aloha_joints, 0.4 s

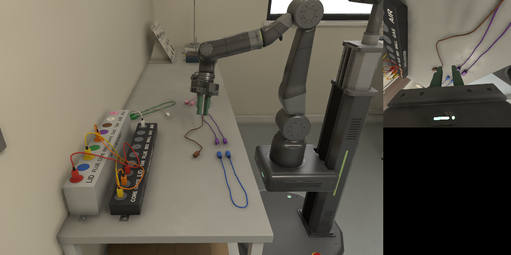R joints 2 10 94 29 72 44, 440 34 101, 11 45 -88, -79 -50 -35, 23. Torso joints 253. Base. Camera 494 1053 567, -1 -89 -46, -100 1 0
[0.028, 0.181, 1.636, 0.500, 1.257, 0.773, 0.21, 0.253, 0.000, 0.000, 0.000]

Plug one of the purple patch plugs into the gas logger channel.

[0.099, 0.171, 1.672, 0.609, 1.385, 0.936, 0.21, 0.253, 0.000, 0.000, 0.000]
